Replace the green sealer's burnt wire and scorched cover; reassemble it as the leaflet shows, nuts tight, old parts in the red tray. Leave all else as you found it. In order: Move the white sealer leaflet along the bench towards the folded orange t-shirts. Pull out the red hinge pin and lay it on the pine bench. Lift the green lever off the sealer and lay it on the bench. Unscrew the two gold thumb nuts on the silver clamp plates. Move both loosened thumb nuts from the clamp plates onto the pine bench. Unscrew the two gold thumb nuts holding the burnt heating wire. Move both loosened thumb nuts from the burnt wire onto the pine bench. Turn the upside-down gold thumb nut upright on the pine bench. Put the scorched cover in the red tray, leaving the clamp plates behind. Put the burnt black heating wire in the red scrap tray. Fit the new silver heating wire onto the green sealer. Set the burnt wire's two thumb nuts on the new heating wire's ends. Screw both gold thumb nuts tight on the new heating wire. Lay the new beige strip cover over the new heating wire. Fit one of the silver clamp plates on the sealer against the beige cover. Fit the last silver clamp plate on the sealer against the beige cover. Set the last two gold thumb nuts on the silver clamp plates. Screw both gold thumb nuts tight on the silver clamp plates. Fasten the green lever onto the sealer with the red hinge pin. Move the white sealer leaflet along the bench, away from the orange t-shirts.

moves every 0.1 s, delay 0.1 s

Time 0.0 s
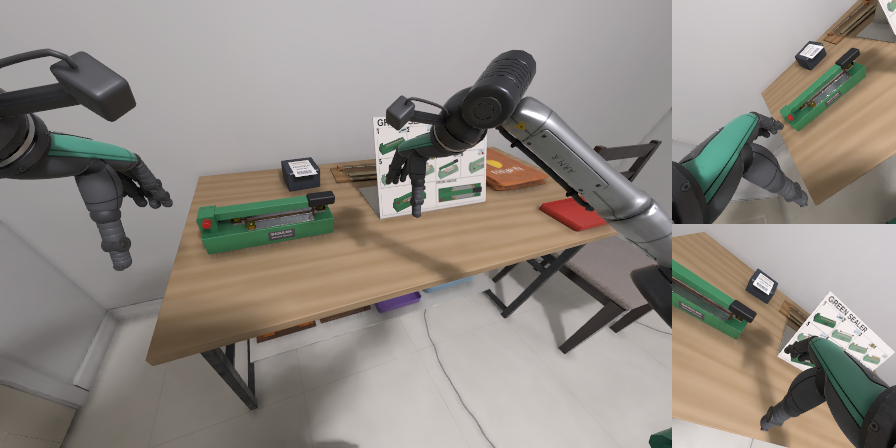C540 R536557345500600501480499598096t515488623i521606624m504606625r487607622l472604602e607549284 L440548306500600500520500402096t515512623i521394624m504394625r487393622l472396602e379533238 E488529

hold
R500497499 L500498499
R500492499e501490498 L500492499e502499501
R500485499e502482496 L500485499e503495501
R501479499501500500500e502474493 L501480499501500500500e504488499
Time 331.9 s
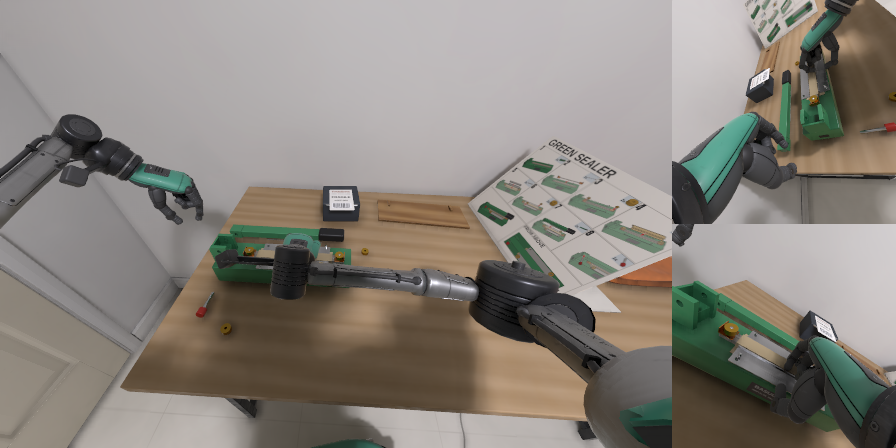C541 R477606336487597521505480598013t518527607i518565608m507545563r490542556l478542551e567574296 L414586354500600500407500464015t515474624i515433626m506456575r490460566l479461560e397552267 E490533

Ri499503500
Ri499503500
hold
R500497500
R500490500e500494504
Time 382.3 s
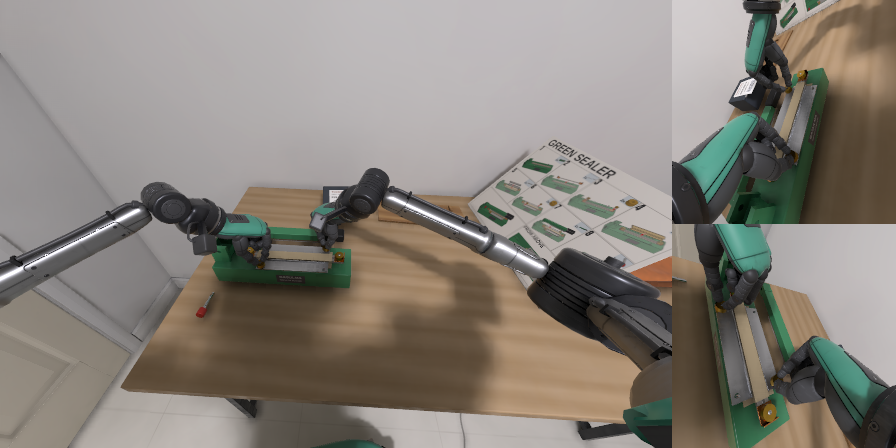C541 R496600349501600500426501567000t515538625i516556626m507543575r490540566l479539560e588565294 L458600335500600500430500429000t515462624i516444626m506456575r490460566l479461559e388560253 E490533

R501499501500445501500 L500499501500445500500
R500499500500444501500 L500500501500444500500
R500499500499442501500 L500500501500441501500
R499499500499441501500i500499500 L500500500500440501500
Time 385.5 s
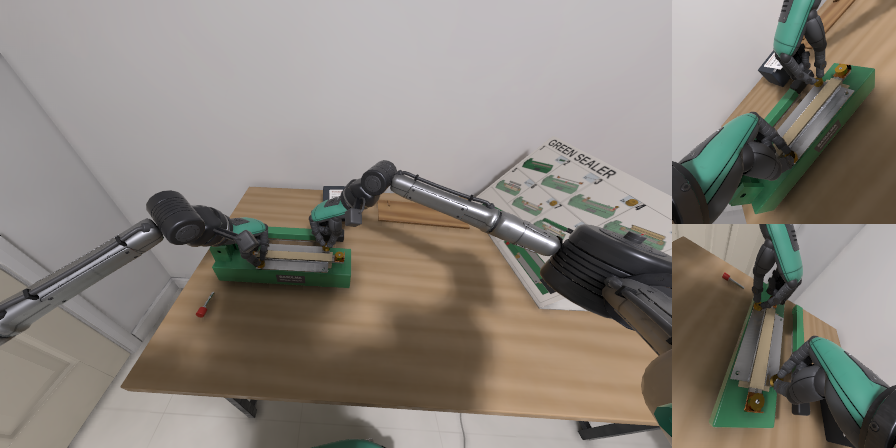C541 R497600349501600501403501525000t515537625i516557626m507543575r490540566l479539560e588557297 L458600335501600499471500404000t515462625i516444626m506456575r490460566l479461559e392568252 E490533

R499500500500443501500 L500500501500443501500
R499500500499445501500 L500500500500445501500
R499503500499465500500 L500504499500465501500
R499506499500492500500 L500506500500492502500
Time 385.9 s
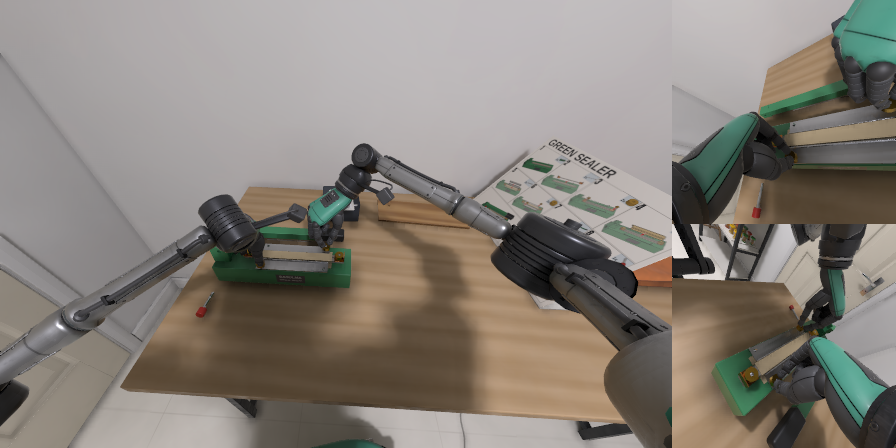C541 R496600349499600500418499443000t515537625i516556626m507543575r490540566l479539560e568556304 L459600335502600501554500416000t515462625i516444626m506456575r490460566l479461559e407575262 E490533

R501506499501525499500e526504493 L500507499499525502500
R501506500500549499500 L501507498498548501500
R501506501499557499500 L500506498499557501500e463484473
R501506501499556500500 L500506499499556500500e469483477
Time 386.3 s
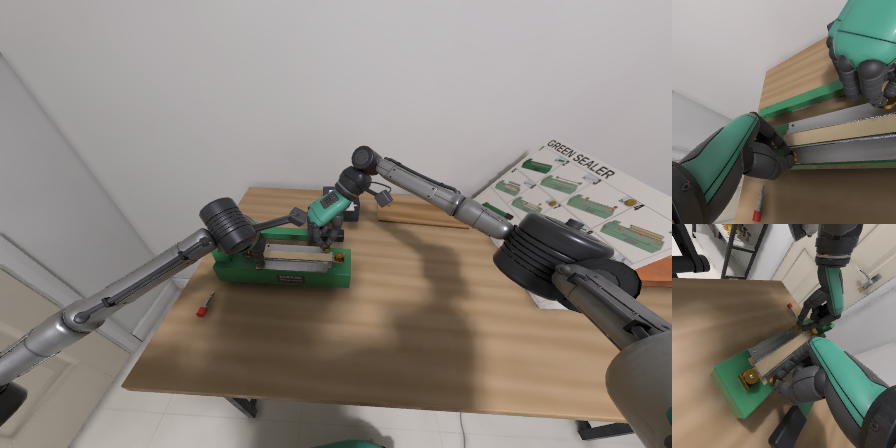C541 R496601350500600501402500480000t513538625i516555625m507543575r490540566l479539560e582558301 L458600336500600501517501401000t516461624i516444626m506456575r490460566l479461559e396571257 E490533

R501505502500553500500t502500499 L500506500499554500500t498501500
R501505501500551501500i500503500e522493491 L501506500499551499500t498502500e486485492
R502505501500550501500t503501500 L501506499499550499500e493487500
R502505501500550500500t503501500i499503500 L500506500499550500500
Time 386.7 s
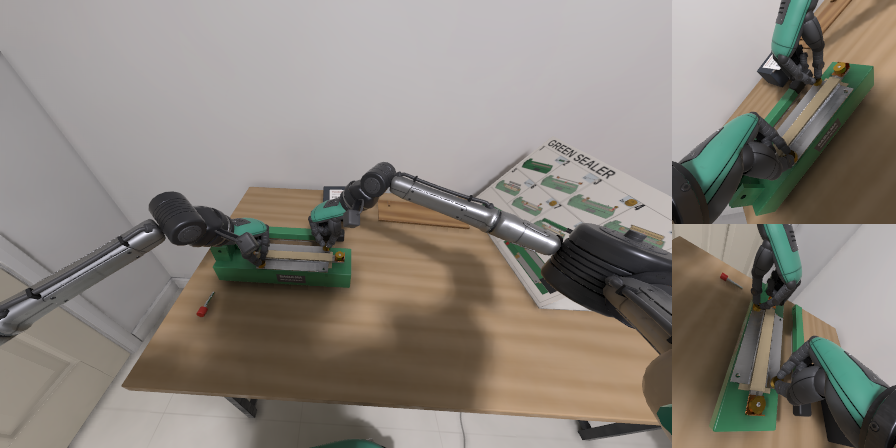C541 R496600349500600500410500544000t514537624i517554625m507543575r490540566l479539560e590556297 L459600336500600501453501412000t516461624i516444625m506456575r490460566l479461559e391566253 E490533

R501505501500552500500 L500506500499552500500
R501505501500556500500i499501501 L500506499499556500500
R501505501500560499500 L500506499499560500500
R501505501500563499500e453512514 L501506499499563500500
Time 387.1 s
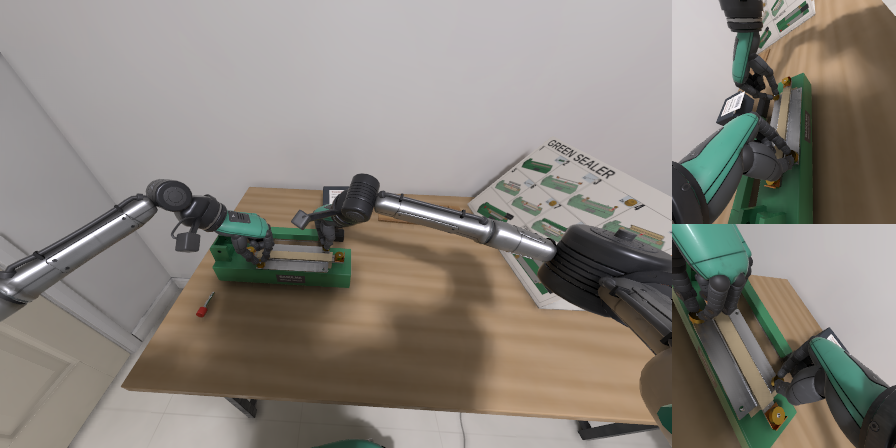C541 R496600349499600500463499593000t515538624i516556625m507543575r490540566l479539560e587558298 L458600336500600501406500466000t515462624i516444625m506456575r490460566l479461559e394564259 E490533

R501505500500562499500t501500501e448511513 L501507499499562500500e539487541
R501505499500543499500e461508507 L500506498499544500500e529488529
R501505499500520499500i499502501 L499506498499520500500i500499501e514495513
hold
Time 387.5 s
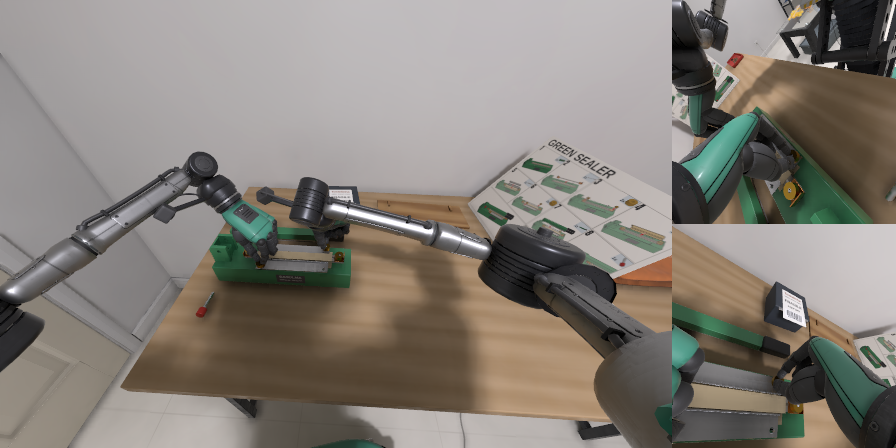C541 R496600349498600501539500592000t516538625i516556625m507543575r490540566l479539560e569562302 L459600336501600501409501542000t516463624i516445625m506456575r490460566l479461559e407559273 E490533

Rt500499500 Lt498501501i500498501
hold
R501502499i499501500 L498503499
R502499499499499499500 L498499499499500500500t499500500i500497501
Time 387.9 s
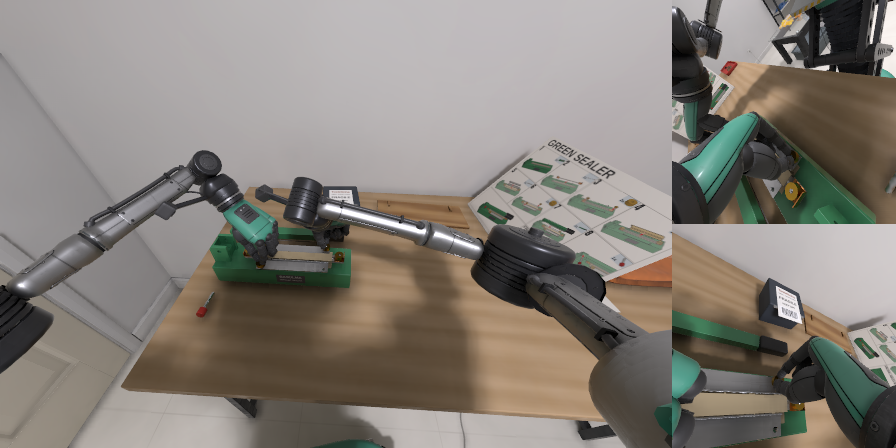C541 R496600350499600501543499590000t516538625i516556626m507543575r490540566l479539560e567562303 L459600336501600501411501546000t515462625i516446625m506456575r490460566l479461559e408559274 E490533

R501498500500480499500i499501500 L499499499499481500500
R501498500500457500500t499499500 L500499500499457500500i499497501
R500498499500442501500t499500500e550488488 L500499499500442500500t501500500i499498500
R500499499500438501500i500499500 L500499499500439500500
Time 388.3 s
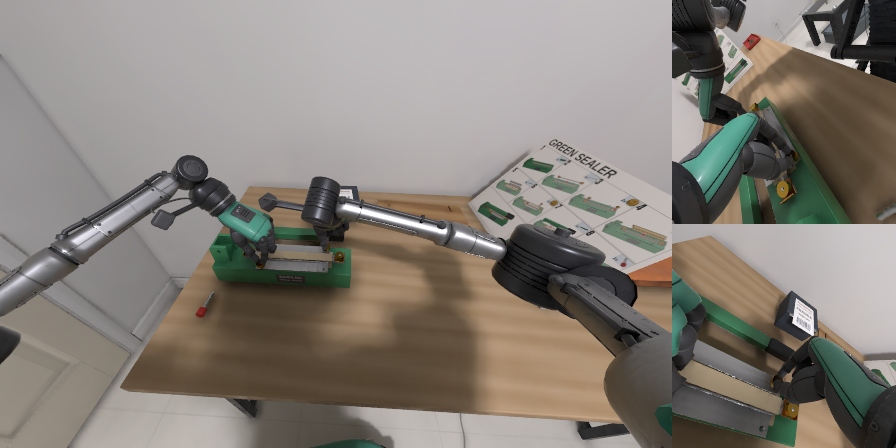C541 R496600349501600500505500600000t516537625i516557626m507543575r490540566l479539560e575561301 L458600335500600499400500508000t514462625i516443626m506456575r490460566l479461559e402561268 E490533

R500499500501440501500 L500500499501441500500e469497465
R500499500501443502500e528482492 L501500500501444499500i500500499
R500499500500447502500e518473499 L501499500501447499500i500501500e489502482
R501498501500451502500 L501499500500450499500
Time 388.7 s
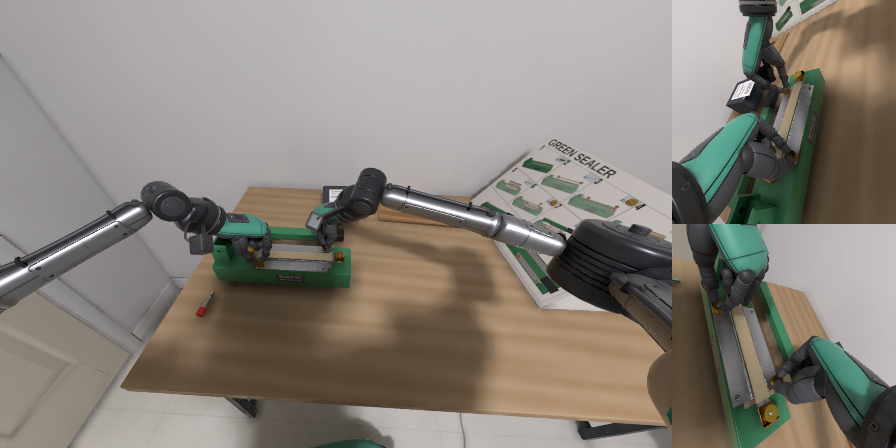C541 R496600349501600501429501570000t515538625i516556626m507543575r490540566l479539560e590555297 L458599335500600500427500432000t515462625i516443626m506456575r490460566l479461559e390561254 E490533

R501498502500452502500i500499499 L501500500500452500500i500501500
R500500501500451502500 L501500500500451500500
R499500500500449501500 L500500501500449500500
R499500500500446500500e462502516 L500500501500446501500i500501500
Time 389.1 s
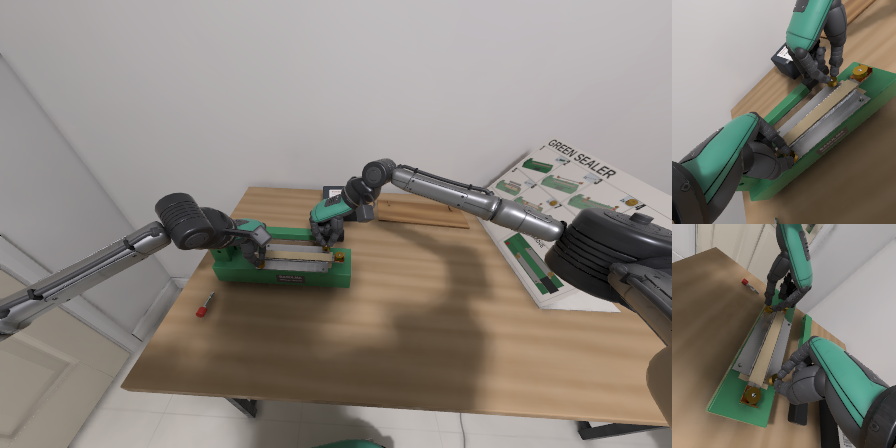C541 R497600349500600501400500508000t515538625i516555625m507543575r490540566l479539560e588551299 L458599335501600500489500401000t515462625i516444626m506456575r490460566l479461559e391564254 E490533

R499500500500442500500 L500500500499442501500
R499503500500452500500 L500503500500452501500
R499509499499475500500 L501510499500474501500
R500510500500506499500 L501512499499506502500e496499497
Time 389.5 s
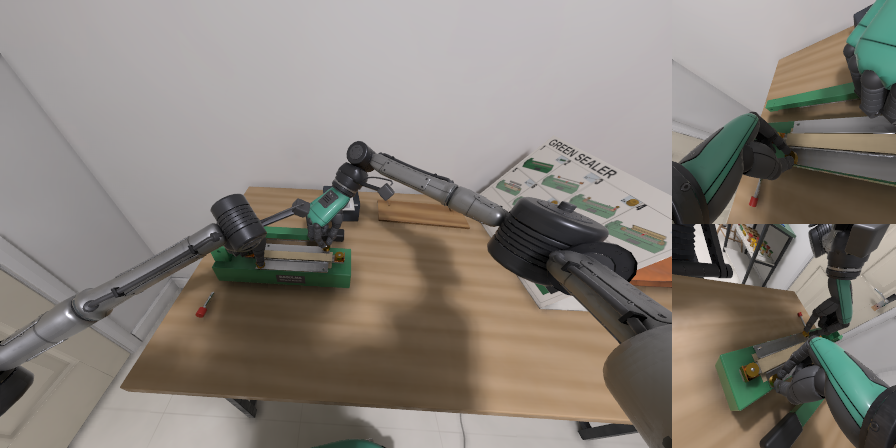C541 R496600349499600501419500441000t515538625i516555625m507543575r490540566l479539560e571552304 L458600336502600501556500417000t514462625i516445626m506456575r490460566l479461559e403571263 E490533

R501511500500536499500i500501501 L501512498498536502500i500499500e474490482
R501511501499553499500 L500512499498553501500t501500500
R502510502499556500500e547498483 L500512499498556500500
R502511502499553500500t503501500i499503501 L500512500498554500500
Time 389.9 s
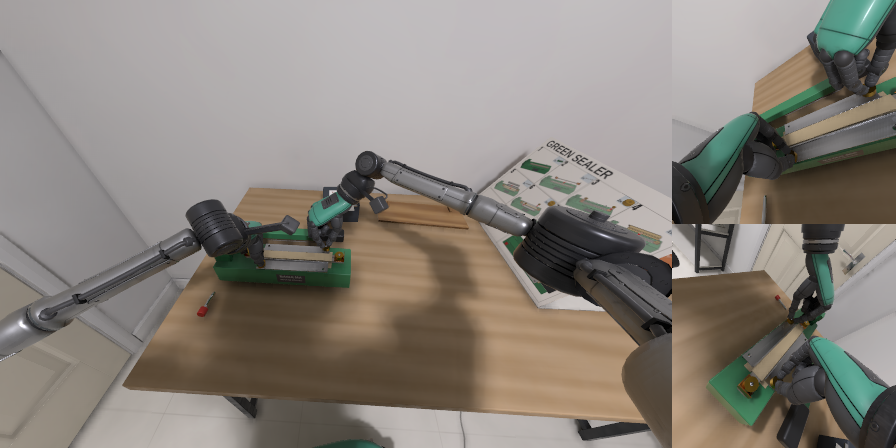C541 R496601350500600501401500488000t512537624i517554625m507543575r490540566l479539560e580553303 L458600337500600502509502400000t517461624i516444626m506456575r490460566l479461559e396568259 E490533

R502510502499550500500t504501500 L501512500498551500500t497502500e482484487
R502510502500548500500t505501500i498504501 L501512500498548500500t495502500e488481495
R502510502500548500500t506501500 L500512500498547500500e494484502
R502510502499549500500t507501500i499505501 L499512500498549500500t494502500e502493508
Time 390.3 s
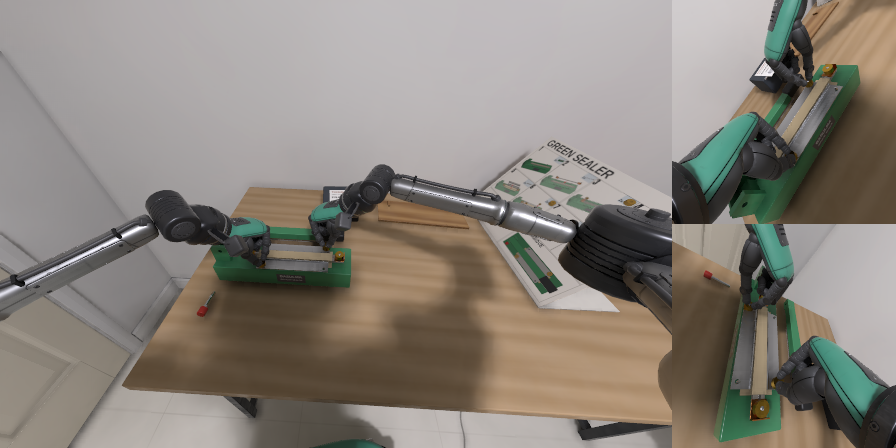C541 R496601350499600501416499554000t512538624i516554625m507543575r490540566l479539560e591549299 L459600337500600502443501418000t518462624i516444625m506456575r490460566l479461559e388560254 E490533

R503511502499551499500i499505501 L499512500498551500500t494502500
R503511503499555499500t505501500 L499512500498555500500t493502500
R502510502499560499500t505500500 L499512500499560501500
R502510501500563499500 L500512499499563501500
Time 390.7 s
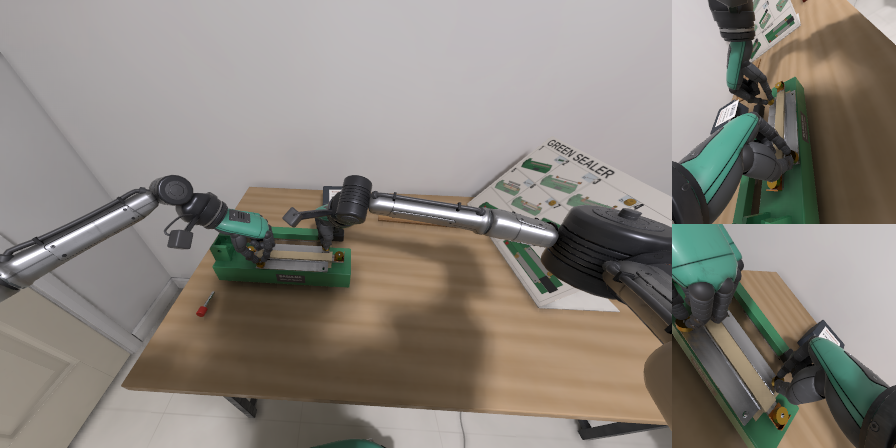C541 R496600350498600500475499597000t515538624i517555625m507543575r490540566l479539560e587551300 L458600337501600502402501478000t513462624i516445625m506456575r490460566l479461559e392558260 E490533

R502509501500561499500i498504501e449513512 L500510498498561501500
R503499500499542498500e464504508 L499500497497542501500
R502487499499518498500t500501500 L498489497498519501500t501500501i500498501
R501482499 L498483498t503499501
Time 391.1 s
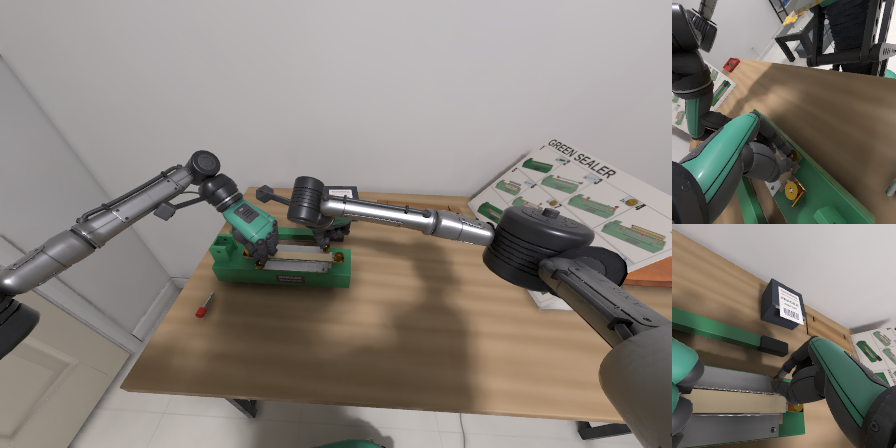C541 R496600349499600500542501591000t519538624i516557626m507543575r490540566l479539560e570555304 L459599335501600500411501545000t511464624i516444626m506456575r490460566l479461559e406556273 E490533

R499483499t497500500i500499500 L500483498t503499500
R500492499i500497499 L501492498
Rt497499500 L501497500i500501500
Lt501500500
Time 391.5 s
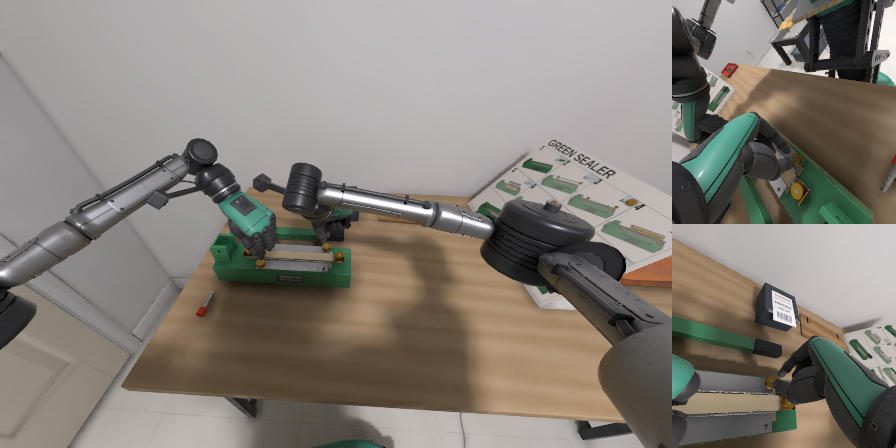C541 R496594349500600500543500590000t516538624i516557626m507543575r490540566l479539560e569553305 L459594335500600500412500547000t514463624i516443626m506456575r490460566l479461559e406555274 E490533

Ri500499500
hold
hold
hold
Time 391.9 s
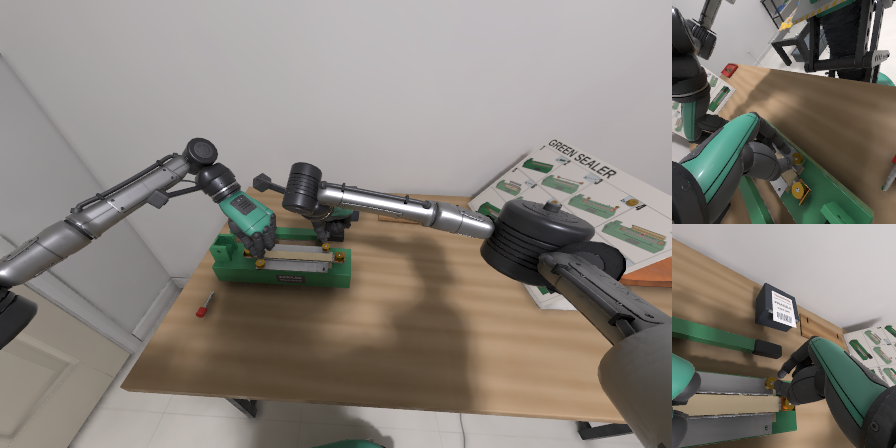C541 R496594349500600500543500590000t515538624i516556626m507543575r490540566l479539560e569553305 L459594335501600500412500547000t515463624i516444626m506456575r490460566l479461559e406554274 E490533

R500502500500476500500 L500502500500475500500e480503484
R500504500500451500500 L500504500500451500500
R501504499500439500500e552492485 L499504499500439500500
R501503498500438501500e546492483 L500503499500438499500
